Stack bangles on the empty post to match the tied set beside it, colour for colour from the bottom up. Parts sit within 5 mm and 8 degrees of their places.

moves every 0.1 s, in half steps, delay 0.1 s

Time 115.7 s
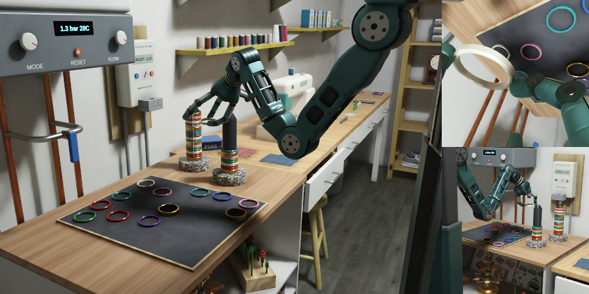C517 R494573554453588507498507400088t500430652i503502646m427542653e553575505

R579460552501484498500
R580482550501482498500
R563506535500486500500
R540524519
R516520508500498500500
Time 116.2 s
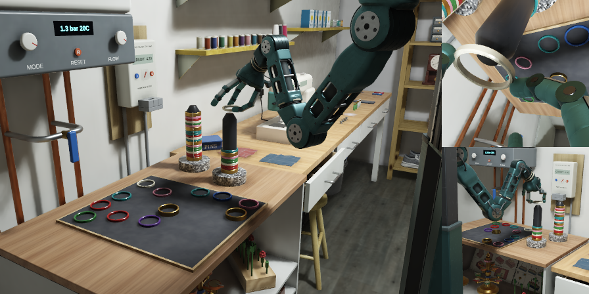C517 R513567565453588500511506401088t500430652i503502646m427542653e561572518

hold
hold
R491502499498500503500
R486504501496500507500
R484512500494500506500
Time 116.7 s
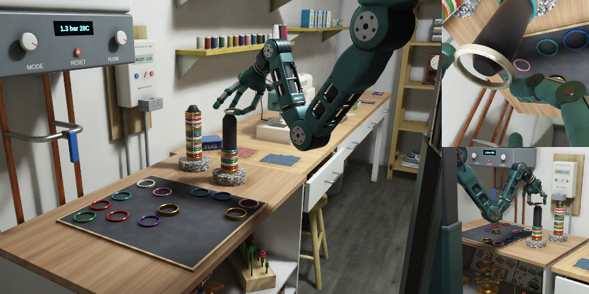C517 R513569566451587499512506401088t500430652i503502646m427542653e564574517

R487518499497500505500
R491526499
R498534499
R500544500
R500554500
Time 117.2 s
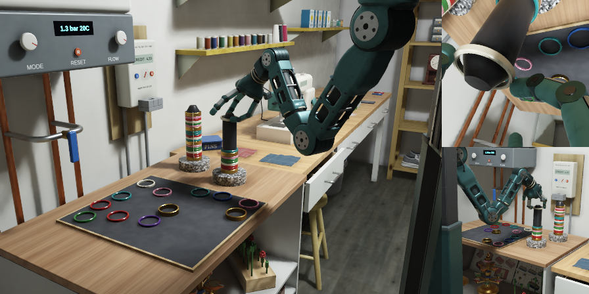C517 R510576566449586497512504401088t500431652i503502646m427542653e566576514

R500570500
R501580498
R501578498
R500566500
R500546500
